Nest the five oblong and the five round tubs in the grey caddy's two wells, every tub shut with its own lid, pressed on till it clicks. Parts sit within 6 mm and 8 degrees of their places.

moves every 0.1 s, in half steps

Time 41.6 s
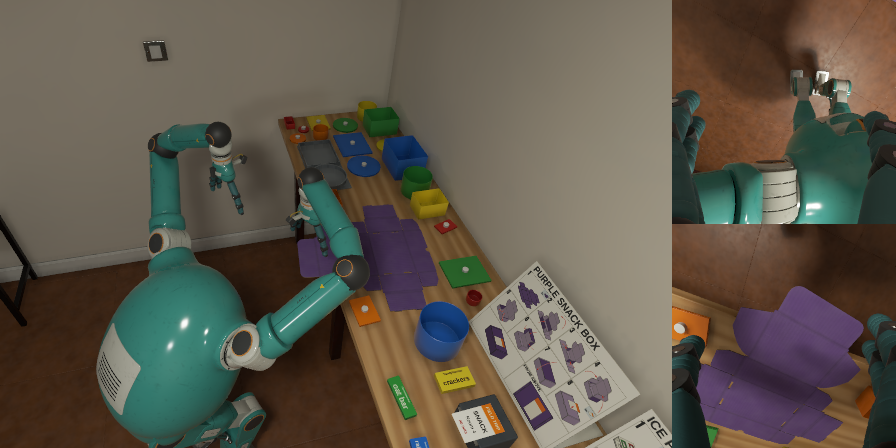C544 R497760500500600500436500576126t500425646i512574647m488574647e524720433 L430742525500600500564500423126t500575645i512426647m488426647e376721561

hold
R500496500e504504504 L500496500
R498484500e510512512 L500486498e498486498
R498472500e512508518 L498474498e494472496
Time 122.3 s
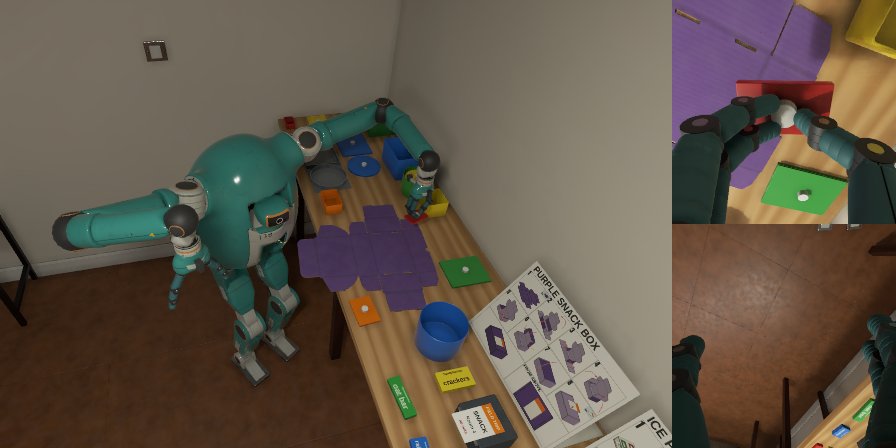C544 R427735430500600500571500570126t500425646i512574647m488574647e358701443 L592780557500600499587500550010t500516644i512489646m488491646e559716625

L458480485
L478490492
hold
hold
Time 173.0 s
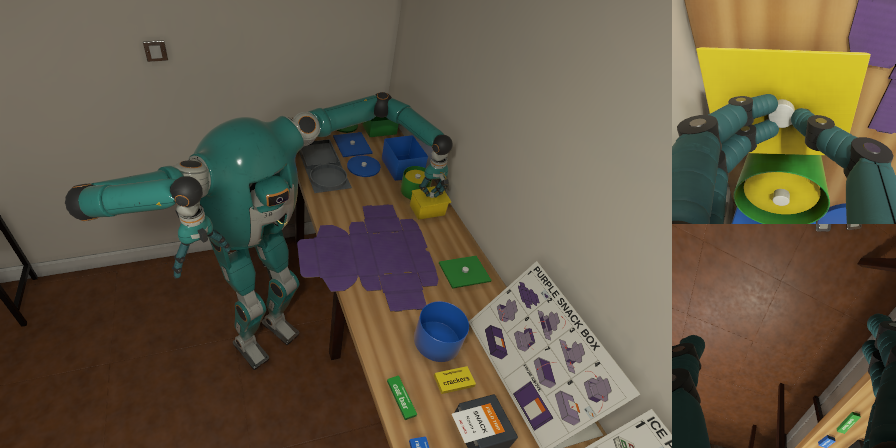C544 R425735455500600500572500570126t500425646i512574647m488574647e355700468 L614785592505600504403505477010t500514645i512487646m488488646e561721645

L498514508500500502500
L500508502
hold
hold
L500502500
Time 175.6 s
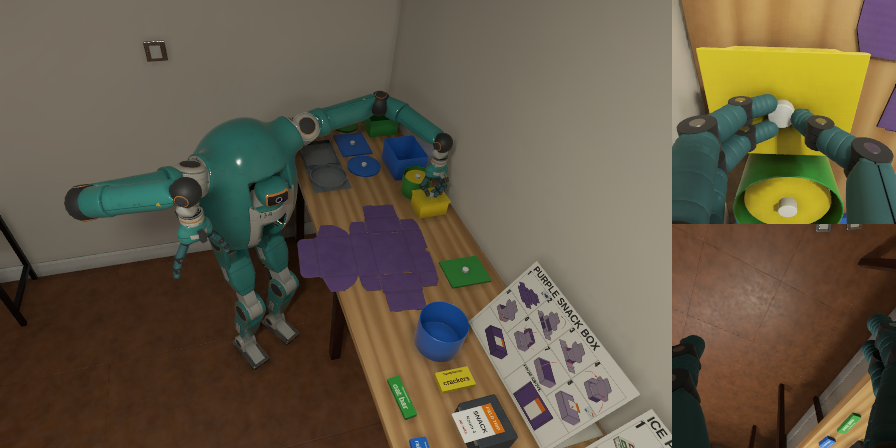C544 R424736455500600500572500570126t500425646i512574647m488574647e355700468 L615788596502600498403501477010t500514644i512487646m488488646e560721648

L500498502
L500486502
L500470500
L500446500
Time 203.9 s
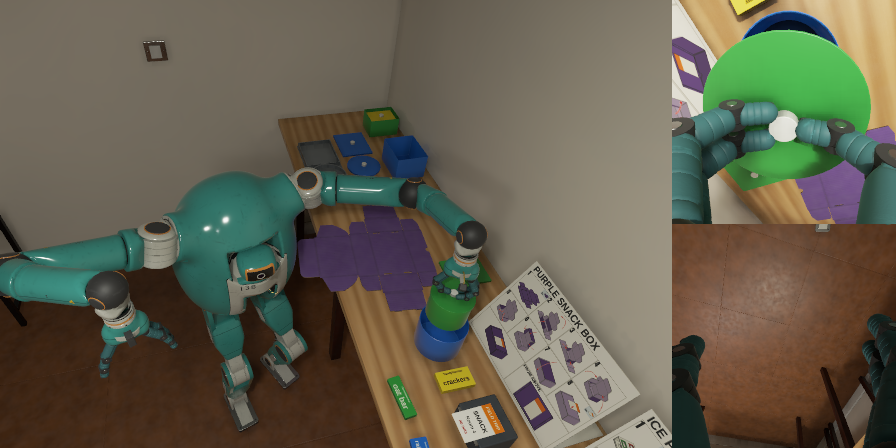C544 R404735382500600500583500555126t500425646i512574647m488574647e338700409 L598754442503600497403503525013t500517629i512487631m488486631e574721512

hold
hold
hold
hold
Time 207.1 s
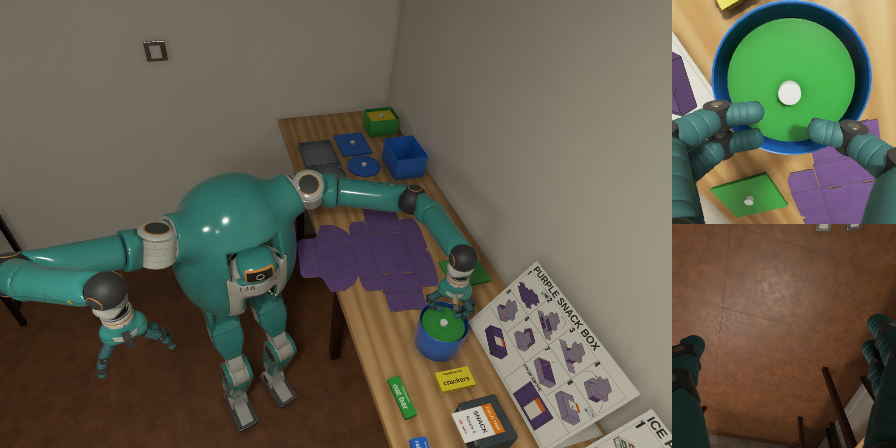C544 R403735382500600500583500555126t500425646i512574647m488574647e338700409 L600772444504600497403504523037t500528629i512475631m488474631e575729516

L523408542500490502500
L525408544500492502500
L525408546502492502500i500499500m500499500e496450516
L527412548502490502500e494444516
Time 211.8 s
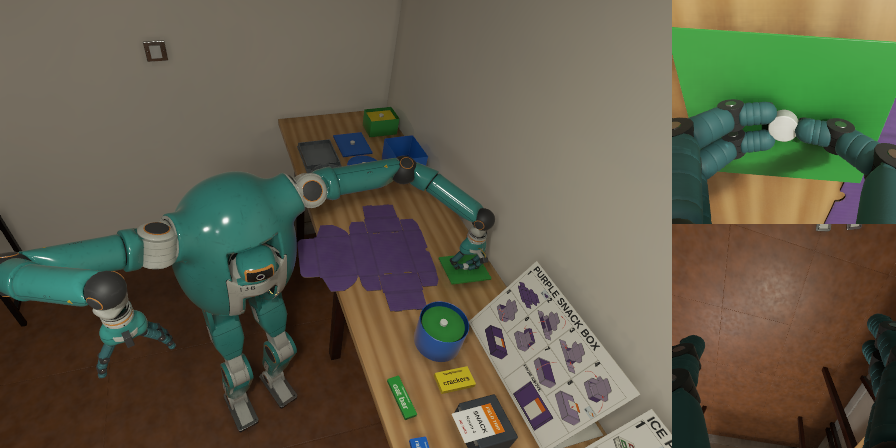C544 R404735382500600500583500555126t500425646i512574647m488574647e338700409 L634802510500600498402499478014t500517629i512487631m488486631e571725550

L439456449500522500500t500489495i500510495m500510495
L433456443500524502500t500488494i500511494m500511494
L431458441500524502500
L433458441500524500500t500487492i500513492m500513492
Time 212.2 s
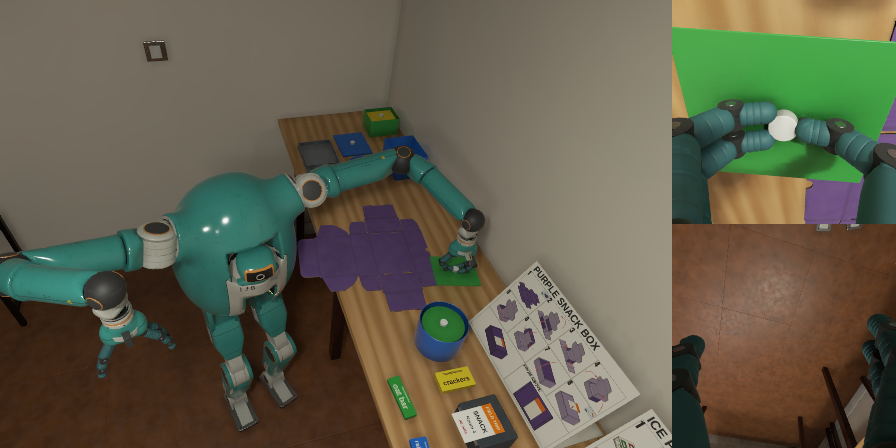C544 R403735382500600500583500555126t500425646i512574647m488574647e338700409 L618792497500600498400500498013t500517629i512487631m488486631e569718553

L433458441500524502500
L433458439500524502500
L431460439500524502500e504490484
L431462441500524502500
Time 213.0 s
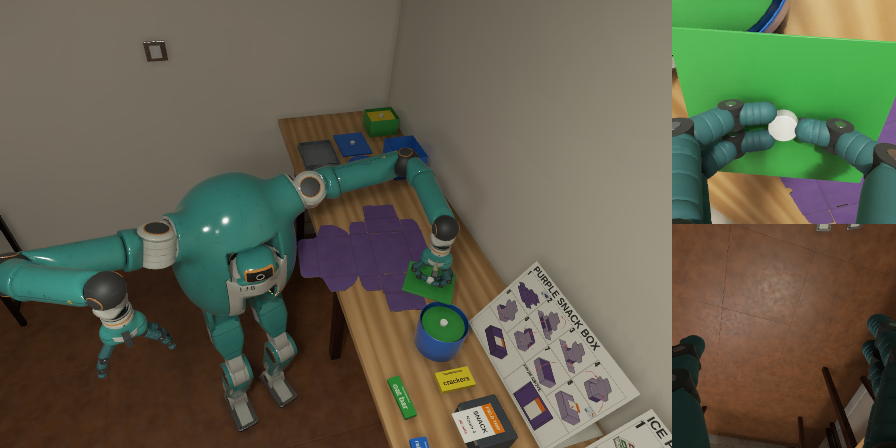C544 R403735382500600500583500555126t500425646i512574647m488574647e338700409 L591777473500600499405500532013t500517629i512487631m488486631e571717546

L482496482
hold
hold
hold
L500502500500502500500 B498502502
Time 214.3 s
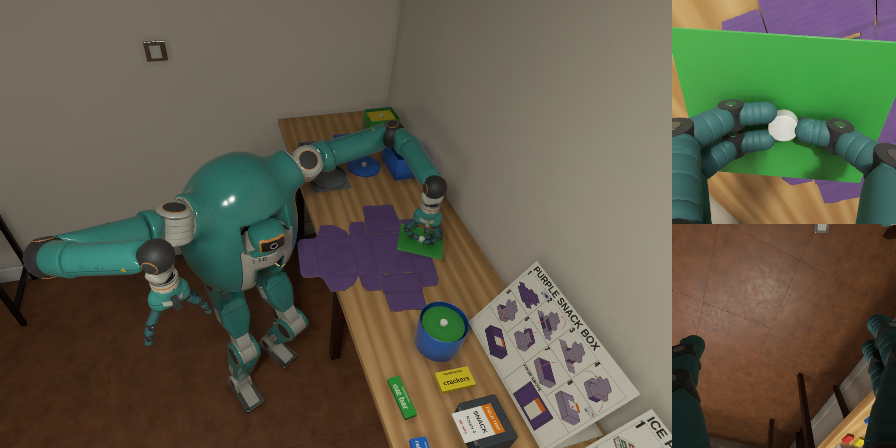C544 R423735407500600500574500567126t500425646i512574647m488574647e353700423 L591776523499600499402500521013t500517629i512487631m488486631e564717594

B460531539
B463528536
B468525531
B474521525
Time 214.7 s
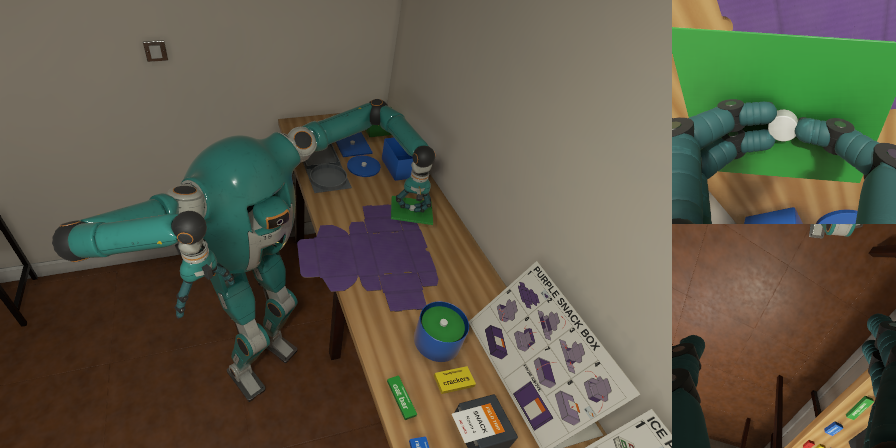C544 R433735427500600500566500575126t500425646i512574647m488574647e363700435 L588776561500600499400500510013t500517629i512487631m488486631e553717628

B481515519
B488509512
hold
Lt500487493m500514491 B498504503
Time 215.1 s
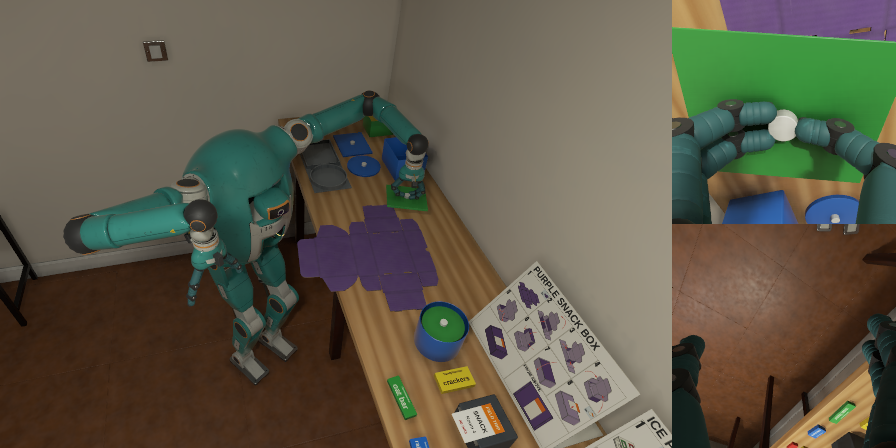C544 R437735434500600499563501578126t500425646i512574647m488574647e366700439 L585776574500600499400500506013t500517629i512487631m488486631e548717639

B495508507
B491514513
B487520518
B483525523
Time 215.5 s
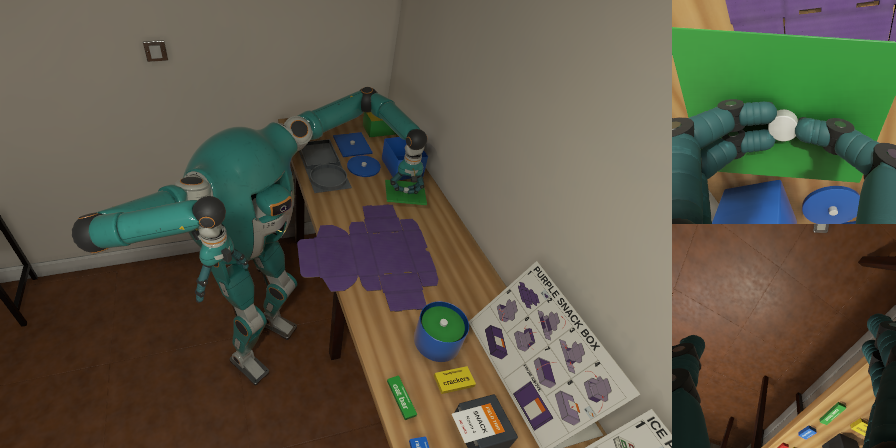C544 R442735440500600500560500580126t500425646i512574647m488574647e371700443 L586776585500600499400500502013t500517629i512487631m488486631e546717650

B481528526
L500500500 B479531528
B477533530
B476534532
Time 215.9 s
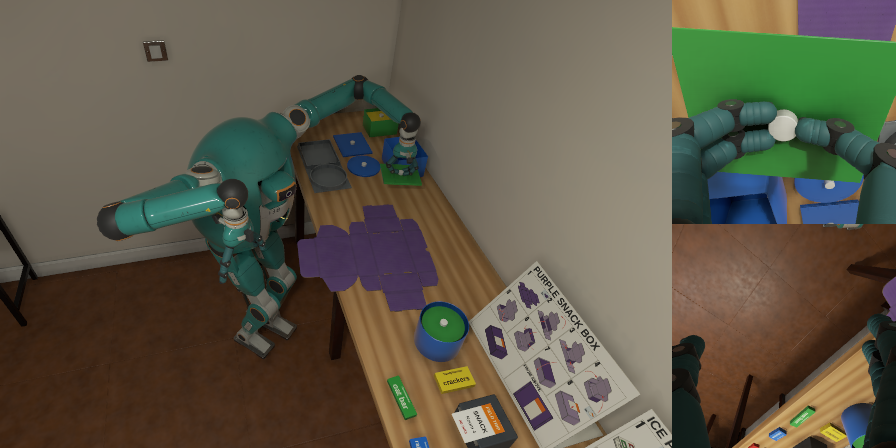C544 R453735457500600500553500585126t500425646i512574647m488574647e382700454 L584776614500600499400500494013t500517629i512487631m488486631e539718675

B476535533
B477534532
B478533531
B479531529
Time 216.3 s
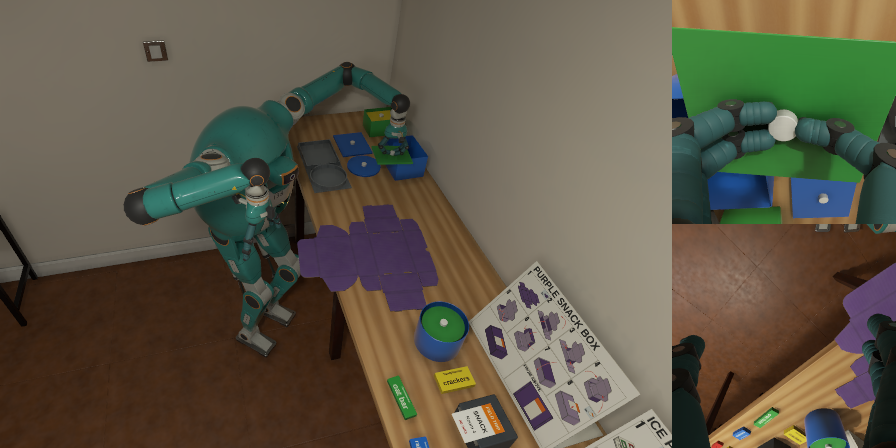C544 R463735478500600500544500590126t500425646i512574647m488574647e393700467 L578776646500600499401500484013t500517629i512487631m488486631e527717702

B481528526
B483525523
B486520519
B490515515
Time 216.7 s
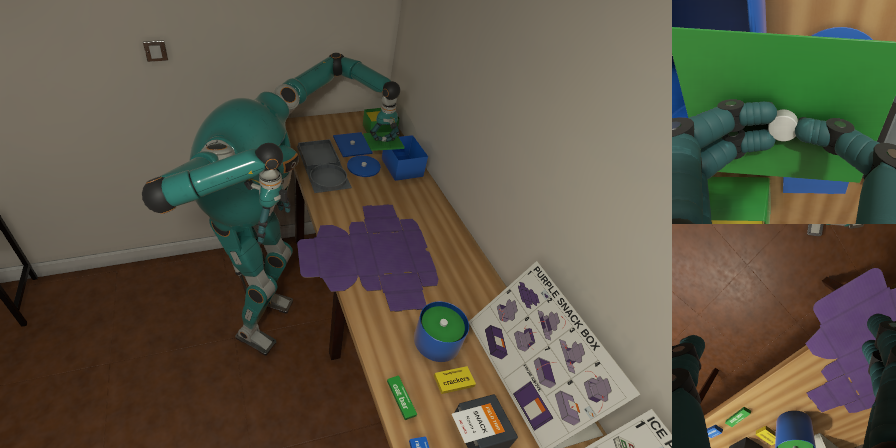C544 R470735493500600500538501593126t500425646i512574647m488574647e400700478 L572776670500600499403500477013t500517629i512487631m488486631e517717722

B493510510
B497505505
hold
hold
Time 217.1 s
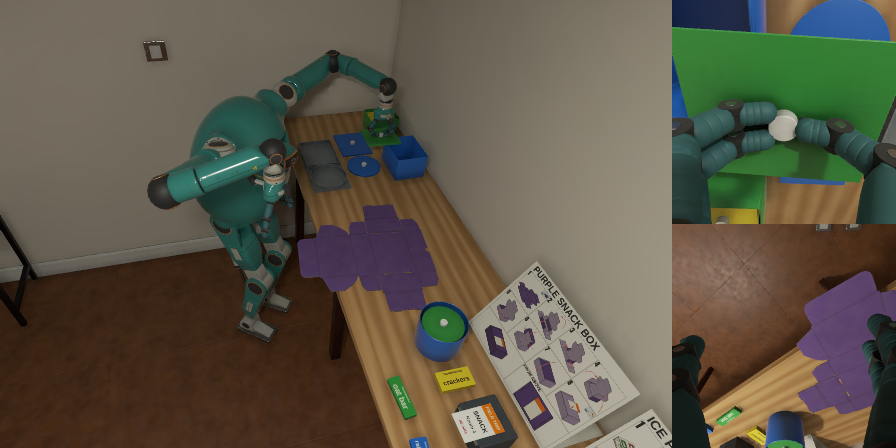C544 R471735497500600500536500593126t500425646i512574647m488574647e402700480 L570776676500600499403500475013t500517629i512487631m488486631e514717727

hold
hold
hold
hold
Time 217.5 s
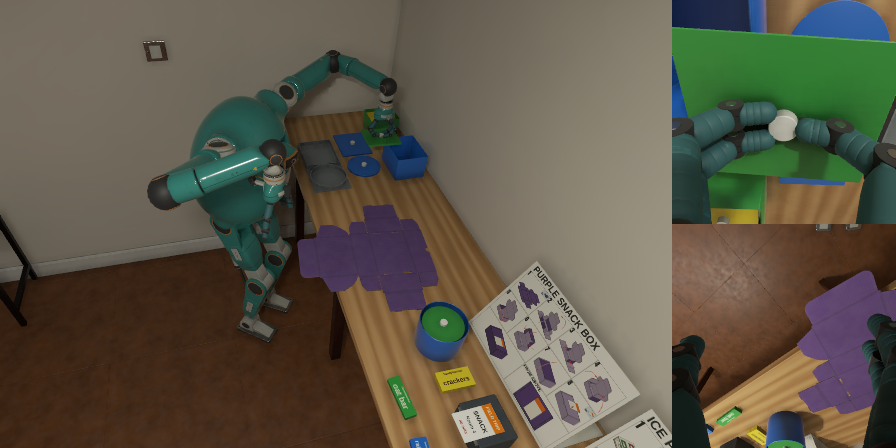C544 R471735497500600500536500593126t500425646i512574647m488574647e402700480 L570776675500600499403500475013t500517629i512487631m488486631e514717727

hold
L508500520
L519500546
L529498568
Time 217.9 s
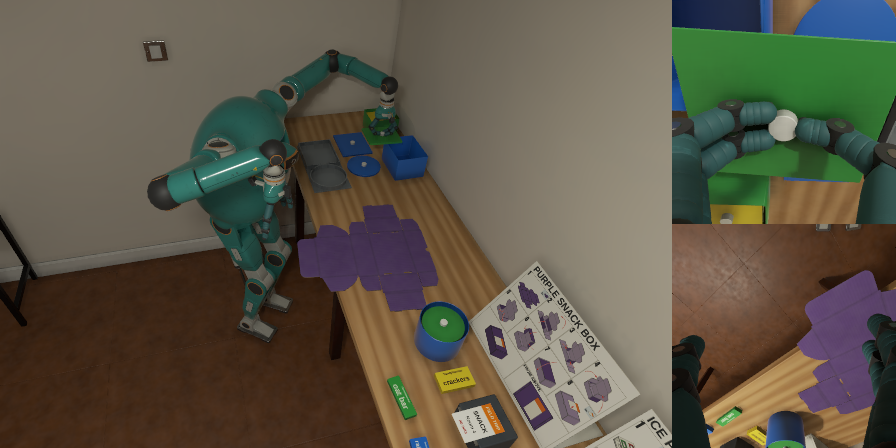C544 R471735497500600500536500593126t500425646i512574647m488574647e402700480 L572776680500600499403500475013t500517629i512487631m488486631e513717728

L535498582
L537500586
L537500586
L537498584
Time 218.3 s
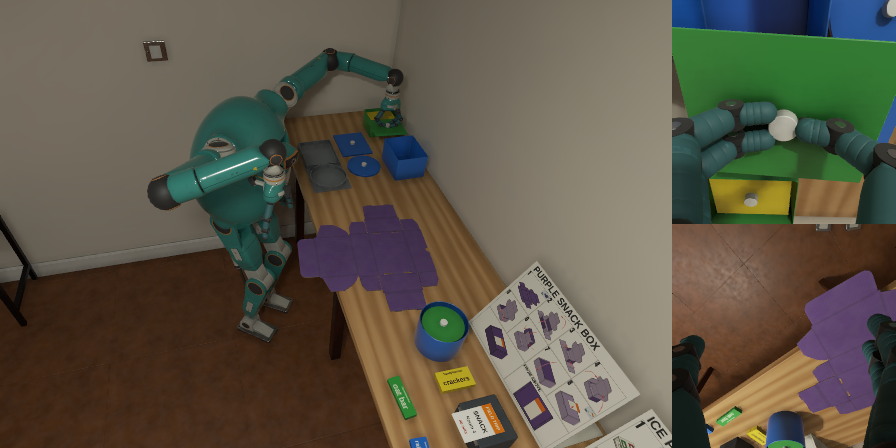C544 R471735497500600500536500593126t500425646i512574647m488574647e402700480 L580776698500600498403500475013t500517629i512487631m488486631e511717729

L533498578500498500500
L527500560t500487494i500514491m500514490
L519500540
L508500520
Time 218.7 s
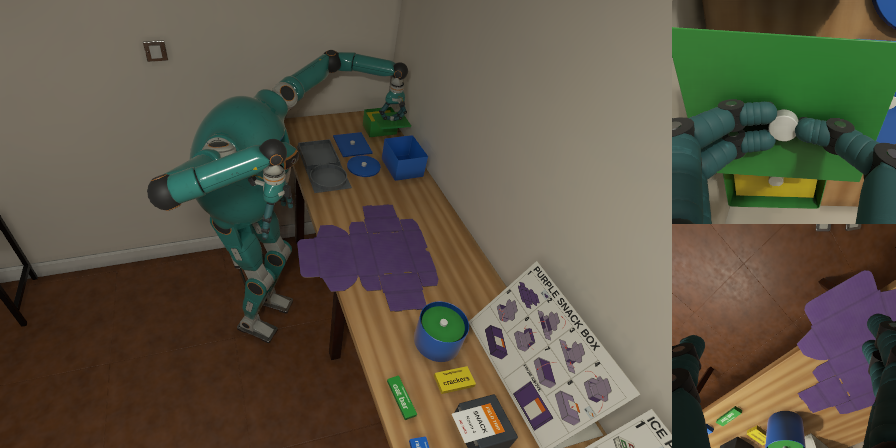C544 R471735497500600500536500593126t500425646i512574647m488574647e402700480 L586776712500600498403499474013t500517629i512487631m488486631e512718728

L502498506502500498500
hold
hold
L494506524
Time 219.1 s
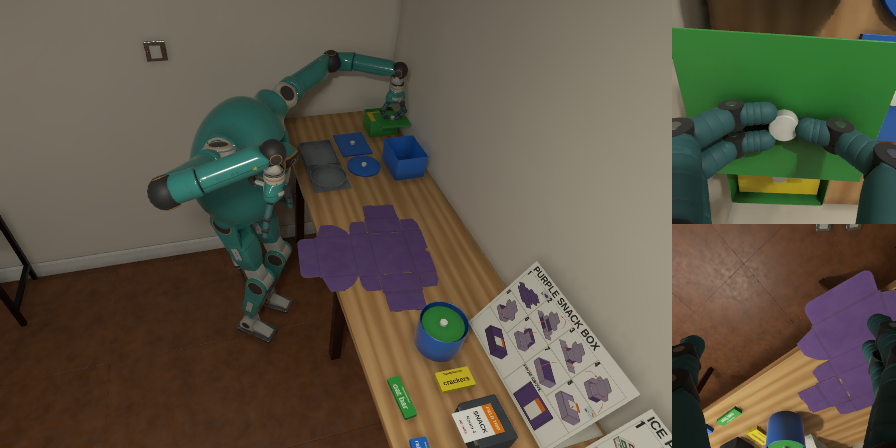C544 R471735497500600500536500593126t500425646i512574647m488574647e402700480 L586776713501600498403500474013t500517629i512487631m488486631e512718729

L489514554502500502500
L483518578502498502500
L479520592502498502500
L479522592504498502500
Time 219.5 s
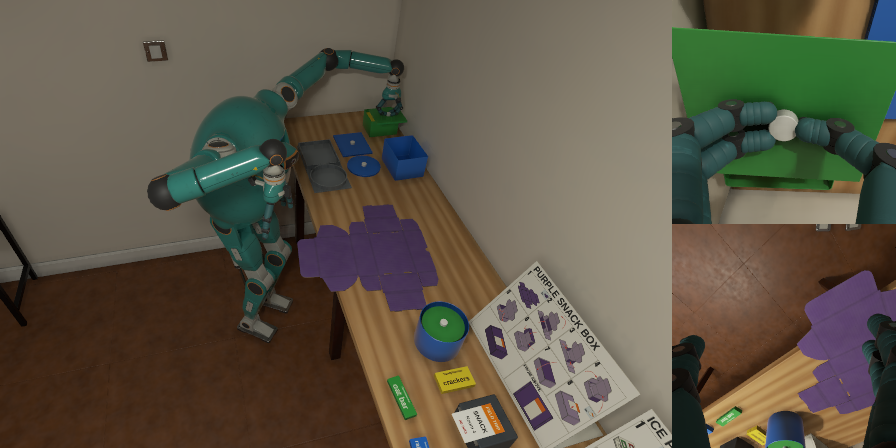C544 R471735497500600500536500593126t500425646i512574647m488574647e402700480 L583780728499600500404499473013t500517629i512487631m488486631e508717731

L481522582
L487524558
L492524536
L496518516
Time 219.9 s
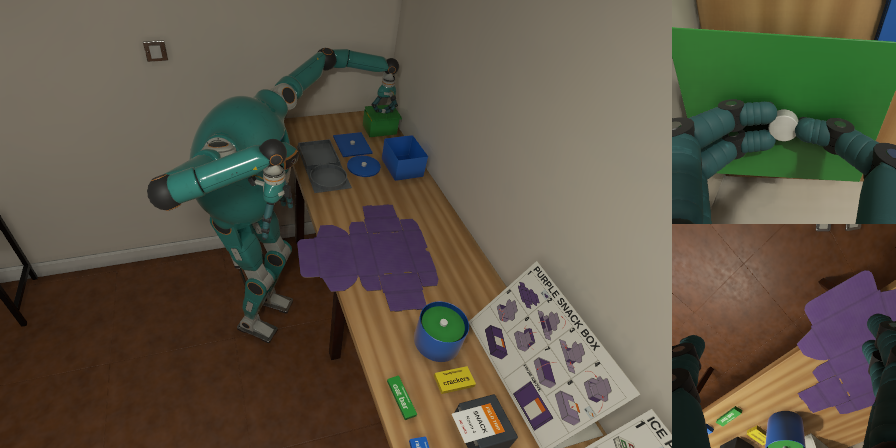C544 R471735497500600500536500593126t500425646i512574647m488574647e402700480 L580785742499600501404499473013t500517629i512487631m488486631e506718733

L498510504
L500506500
hold
hold
L500502500
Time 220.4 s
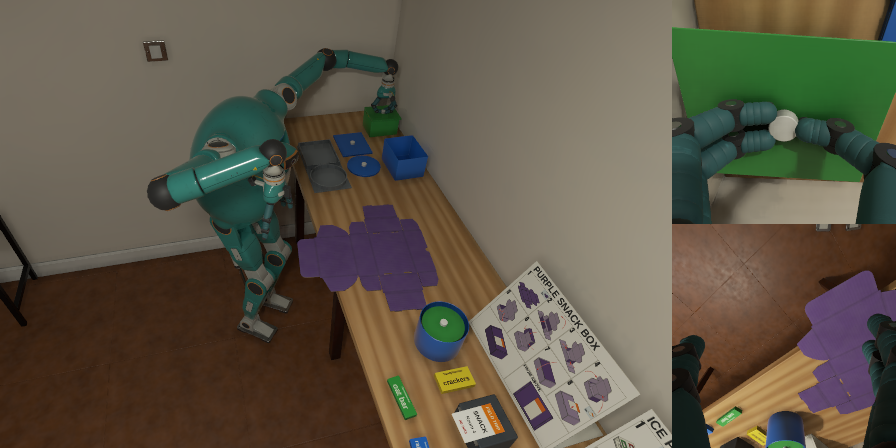C544 R471735497500600500536500593126t500425646i512574647m488574647e402700480 L580786743499600501404500473013t500517629i512487631m488486631e506718733

L500498500
L498498500
L494498500
L492500500
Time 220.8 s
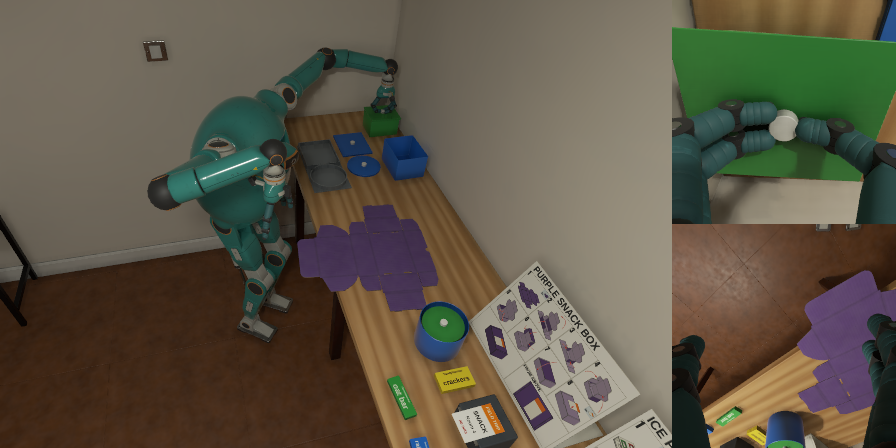C544 R471735497500600500536500593126t500425646i512574647m488574647e402700480 L579786743499600501404500473013t500517629i512487631m488486631e506718733

L492500502
L492500504
L494500506
L496502506502500498500t500491496i500511493m500512492
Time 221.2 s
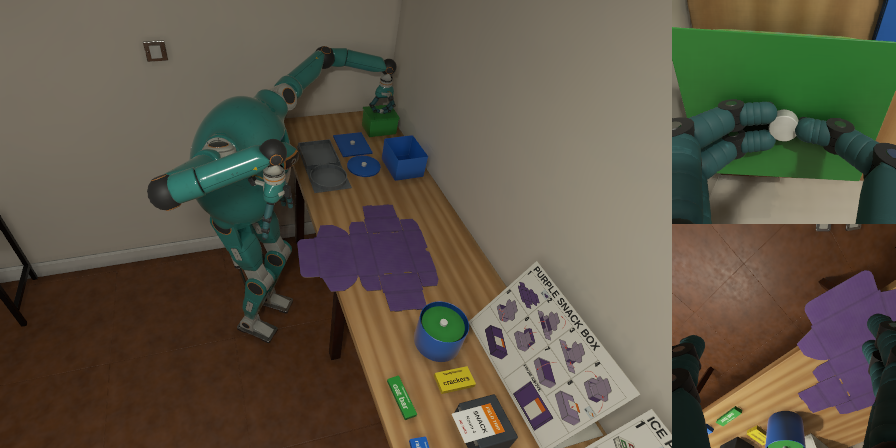C544 R471735497500600500536500593126t500425646i512574647m488574647e402700480 L578786744500600501404500473013t500517630i512487631m488486631e504716733

L496502504502500494500t500492497i500510494m500511493
L496504502498500494500
L496504502494500496500t500491496i500511493m500512492
L498504502494500498500t500492497i500510494m500511493
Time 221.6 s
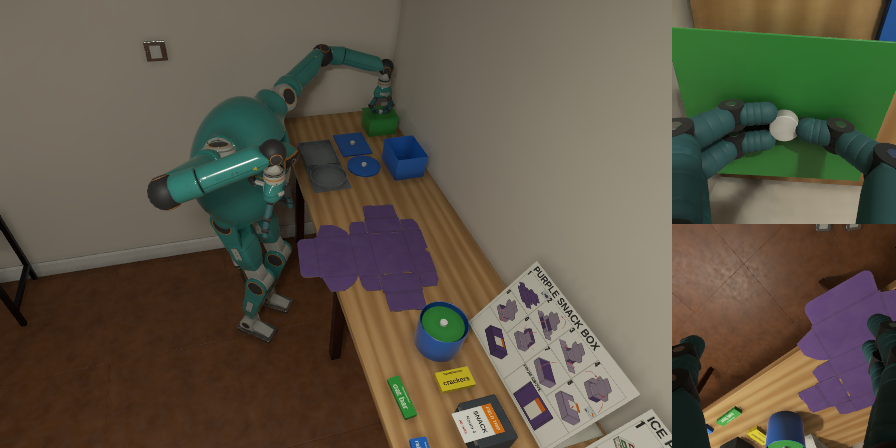C544 R471735497500600500536500593126t500425646i512574647m488574647e402700480 L577787744503600500404503473013t500517630i512487631m488486631e502714734

L500506502496500500500
L500518502498500500500
L498528500t500491496i500510493m500511492
L498530500t500489496i500511493m500512492
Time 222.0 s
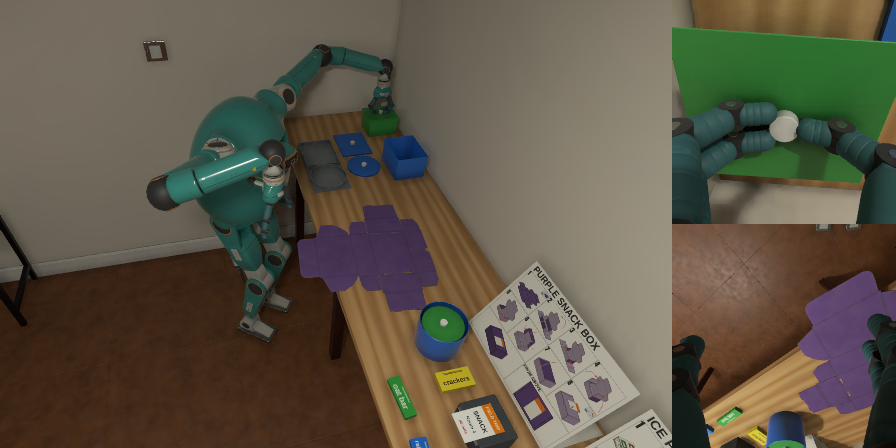C544 R471735496500600500536500593126t500425646i512574647m488574647e402700480 L577788744505600498404504472014t500517628i512487630m488486630e502715735

Lt500486493i500512494m500511495
Lt500486493i500513494m500512495
hold
L500524502
L500514502
L498500502
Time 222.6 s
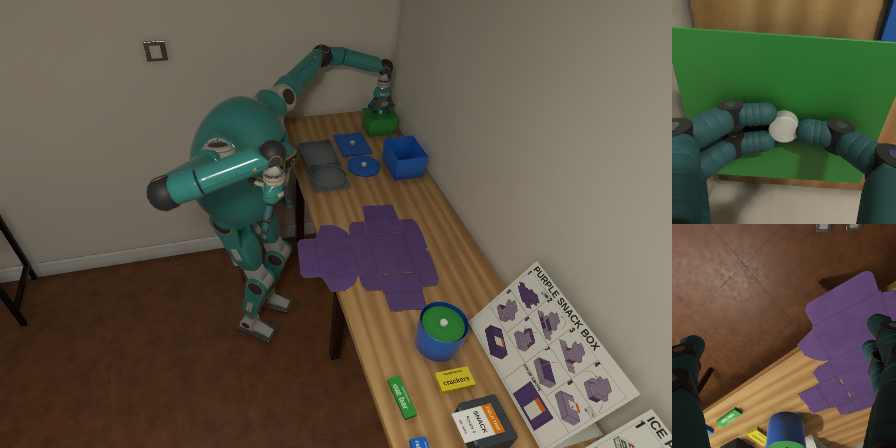C544 R471736496500600500536500593126t500425646i512574647m488574647e402700480 L577788744504600498404503472014t500517628i512487630m488486630e502715734

L498488502
L500474500
L504456488500506500500t500487492i500512493
L506450474500514500500t500486491i500513492m500513492
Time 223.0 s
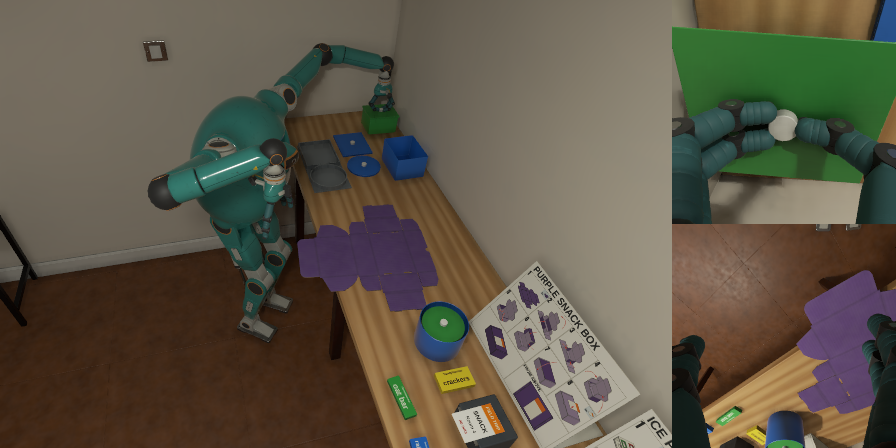C544 R471735497500600500536500593126t500425646i512574647m488574647e402700480 L577783744503600498403503474013t500517629i512487631m488486631e502713734

L507450458500524500500
L511452446500530500500
L513450438500534500500
L513452436500536500500
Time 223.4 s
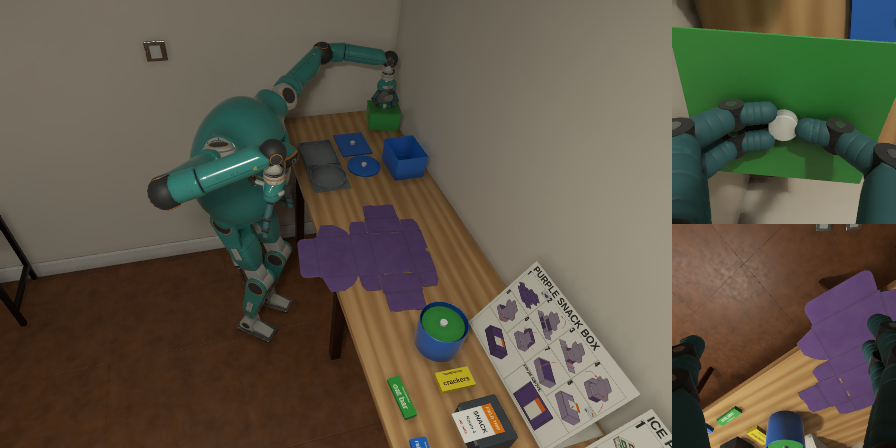C544 R471735497500600500536500593126t500425646i512574647m488574647e402700480 L580773732503600498400503496013t500517629i512487631m488486631e502712734

L513452436500536500500
L515452436500536500500e520502488
L515452436500536500500e526502484
L513454436500536500500
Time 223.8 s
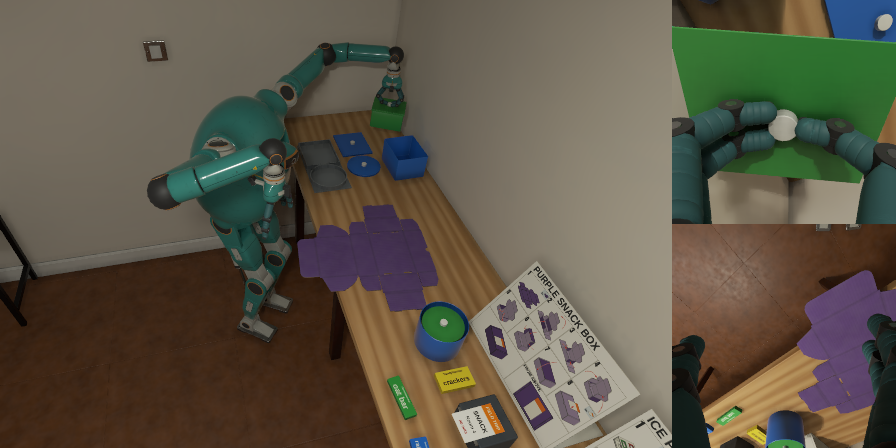C544 R471735497500600500536500593126t500425646i512574647m488574647e402700480 L583762718503600497403504523013t500517629i512487631m488486631e507712731

L515466436498536502500
L517470438498536500500
L517484440500536500500
L517492438500534500500
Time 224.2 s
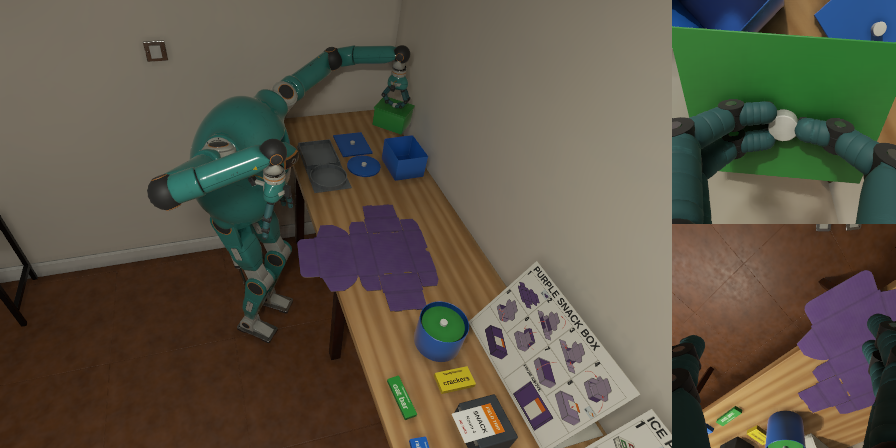C544 R471735497500600500536500593126t500425646i512574647m488574647e402700480 L586756705502600496413504549013t500517629i512487631m488486631e514715726

L519496438500534500500
L519496438500536500500
L519496438500536500500
L517496438500536500500
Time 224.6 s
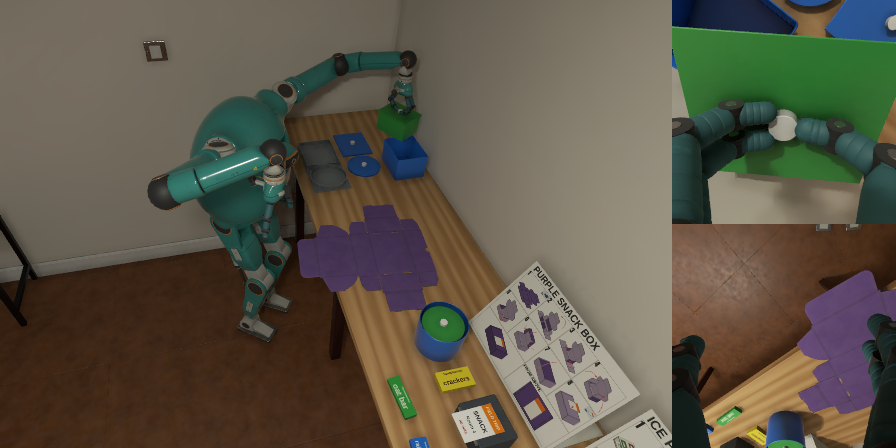C544 R471735497500600500536500593126t500425646i512574647m488574647e402700480 L590755691501600496430504571013t500517629i512487631m488486631e522718719

L519496438500536500500
L519496438500536500500
L517496438500536500500
L517496440500534498500
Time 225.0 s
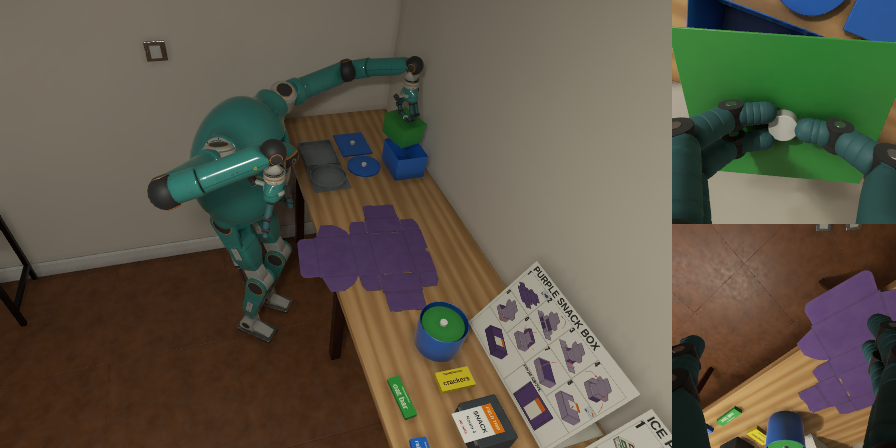C544 R471735497500600500536500593126t500425646i512574647m488574647e402700480 L594755677500600496452504588013t500517629i512487631m488486631e530720711

L515496446500530498500
L513496456500526500500
L510496468500520500500
L506498478500512500500
